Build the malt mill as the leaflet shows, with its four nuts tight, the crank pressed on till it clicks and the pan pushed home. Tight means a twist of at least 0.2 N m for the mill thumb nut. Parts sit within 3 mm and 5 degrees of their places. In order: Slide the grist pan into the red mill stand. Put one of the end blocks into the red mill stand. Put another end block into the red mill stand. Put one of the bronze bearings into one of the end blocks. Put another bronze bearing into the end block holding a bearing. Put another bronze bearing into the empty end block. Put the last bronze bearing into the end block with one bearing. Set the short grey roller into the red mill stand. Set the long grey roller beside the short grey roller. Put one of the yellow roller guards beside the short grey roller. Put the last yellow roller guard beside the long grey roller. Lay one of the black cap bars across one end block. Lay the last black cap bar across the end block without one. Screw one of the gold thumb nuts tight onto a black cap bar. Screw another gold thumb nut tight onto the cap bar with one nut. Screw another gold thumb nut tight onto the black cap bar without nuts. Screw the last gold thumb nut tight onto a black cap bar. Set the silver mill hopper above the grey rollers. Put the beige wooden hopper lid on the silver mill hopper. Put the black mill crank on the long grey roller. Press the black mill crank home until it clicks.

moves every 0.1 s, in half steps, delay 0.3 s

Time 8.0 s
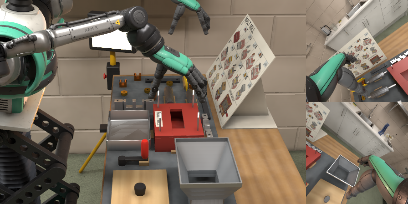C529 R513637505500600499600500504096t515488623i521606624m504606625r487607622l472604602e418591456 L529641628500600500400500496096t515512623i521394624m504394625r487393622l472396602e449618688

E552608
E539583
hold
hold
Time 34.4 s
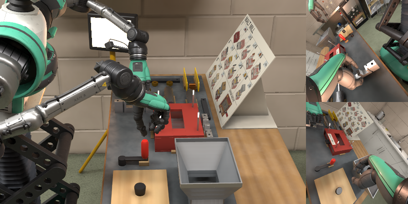C529 R497666512500600500580500560018t515531624i523563625m506564625r490540566l479539560e411632448 L483701616500600501496499600019t515477624i515429625m506457574r490460566l479461560e429635699

hold
Lt500495500i500505500
hold
Lt500495500i500505500
Lt500496500i500505500
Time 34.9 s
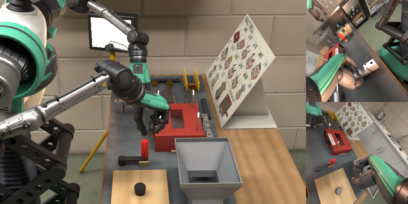C529 R497666512500600500580500560018t515531624i523563625m506564625r490540566l479539560e411632448 L483703616500600501496499600019t515477624i515429625m506457574r490460566l479461560e429635699

Lt500497500i500505500
Lt500497500i500505500
Lt500497500i501506500
Lt500496500i500501500
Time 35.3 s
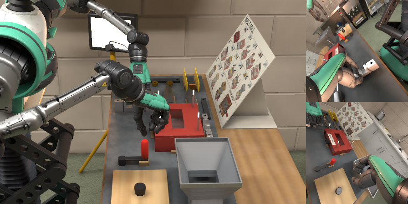C529 R497666512500600500580500560018t515531624i523563625m506564625r490540566l479539560e411632448 L483703616500600501496499600011t515472624i515434626m506457574r490460566l479461560e429635699

Lt500499500
Lt500494498i501509497r500500499
Lt501489496i503517494m500500497r500500497l501500497
Lt501483494i503521492
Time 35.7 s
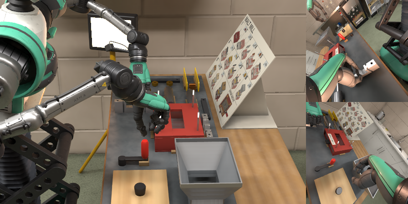C529 R497666512500600500580500560018t515531624i523563625m506564625r490540566l479539560e411632448 L483703616500600501496499600006t515469624i516438626m506457574r490460566l479461560e429635699

Li503519493m500500497r500500497
Li503518494m500500497r500500497l501500498
Lt502482494m500500497l500500498
Lm500500497r500500497l500500498
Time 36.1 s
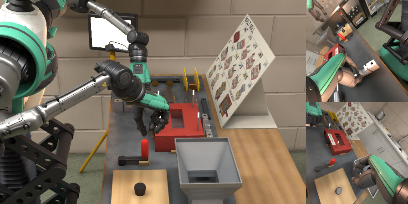C529 R497666512500600500580500560018t515531624i523563625m506564625r490540566l479539560e411632448 L483703616500600501496499600004t515468624i516440625m506457572r490460564l479461557e429635699

Lm500500497r500500497l500500498
L500496500
L500488500i503518493m500500497r499499498l500499498
L504474498
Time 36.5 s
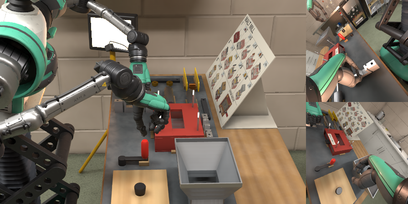C529 R497666512500600500580500560018t515531624i523563625m506564625r490540566l479539560e411632448 L483703616500600501496499600004t515468624i516440626m506457568r491460561l479461555e429635699

L510456495
L521438489m500499498r500499499l500499499
L535426482
L550420477
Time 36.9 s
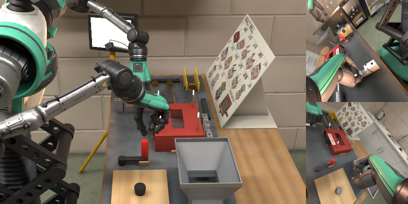C529 R497666513500600500580500560018t515531624i523563625m506564625r490540566l479539560e411632448 L484700616500600501496499600004t515468624i516441626m506456565r490460558l479460553e429635699

L558418474r500499499l500499499e554482478
L560418472e558480472
L560420470e560476468
L562424470
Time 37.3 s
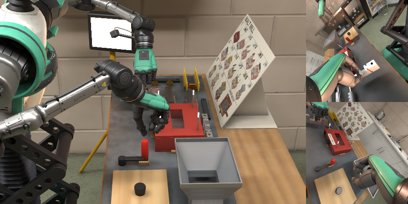C529 R497666513500600500580500560018t515531624i523563625m506564625r490540566l479539560e411632448 L490687613500600501496499600005t515468624i516441626m506455563r490459557l478459552e435633696

L568428469
L572446467498500498500
L570476467
L558504472
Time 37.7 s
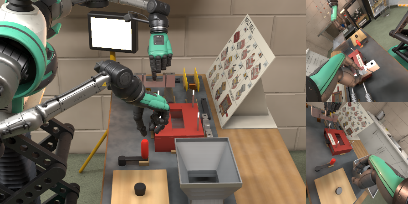C529 R497666512500600500580500560018t515531624i523563625m506564625r490540566l479539560e411632448 L503671606499600501496499600005t515468624i516441626m506455563r490458556l478458551e447629690

L539524483
L521530491
L506522498
L500508500
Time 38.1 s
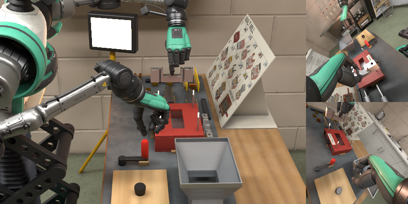C529 R497666512500600500580500560018t515531624i523563625m506564625r490540566l479539560e411632448 L516664599500600500496500600005t515468624i516441626m506455563r490458556l478458551e458628679

hold
hold
hold
hold
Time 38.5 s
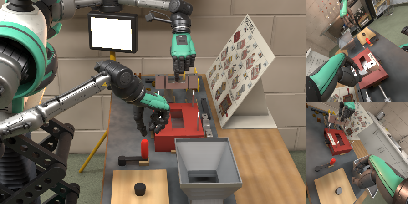C529 R497666513500600500580500560018t515531624i523563625m506564625r490540566l479539560e411632448 L519669598500600500496500600005t515468624i516441626m506455563r490458556l478458551e460630678

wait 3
L498500496
L496502494500498502500
L496504494
L498506498
L500506500
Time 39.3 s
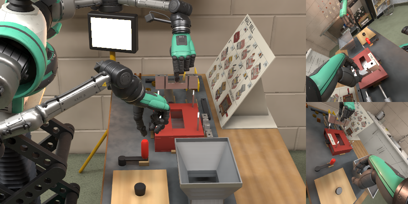C529 R497666512500600500580500560018t515531624i523563625m506564625r490540566l479539560e411632448 L519669598500600500496500600005t515468624i516441626m506455563r490458556l478458551e460630678

L500504502
L500502502
L498502500
L498500498
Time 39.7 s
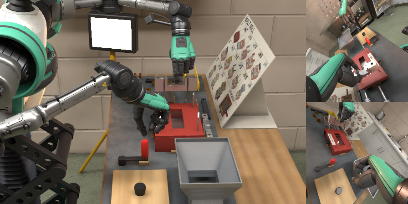C529 R497666512500600500580500560018t515531624i523563625m506564625r490540566l479539560e411632448 L519671597499600500495500600005t515468624i516441626m506455563r490458556l478458551e460630677

L500500498
hold
L500500500
L500500502
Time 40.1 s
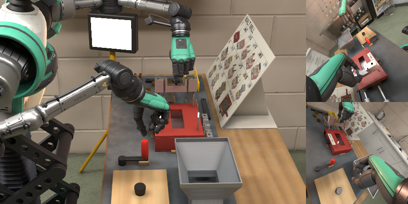C529 R497666513500600500580500560018t515531624i523563625m506564625r490540566l479539560e411632448 L519672597499600500495500600005t515468624i516441626m506455563r490458556l478458551e460631677

L498502502
L498506502e498496502
L498510500e500498500
L500506498e500498500
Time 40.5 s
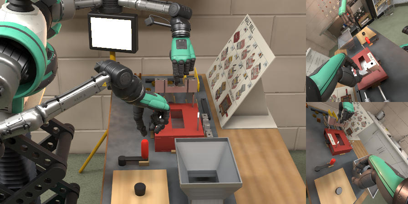C529 R497666512500600500580500560018t515531624i523563625m506564625r490540566l479539560e411632448 L519672597499600500495500600005t515468624i516441626m506455563r490458556l478458551e460631677

R500500500
hold
hold
hold
